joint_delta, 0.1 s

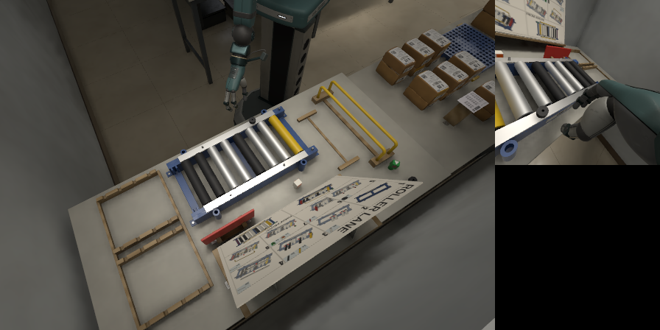R joints -16 35 126 -21 19, 543 168 147, 3 22 -98, 100 2 4, 47, tips 20 21 124, 21 73 125, 3 94 126. Torso joints 742. Base. Camera 1039 592 902, -34 -28 -90, -59 81 -3

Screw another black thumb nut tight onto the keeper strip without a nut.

R500504494503500501t500500500i500500500m500500500 B511500513
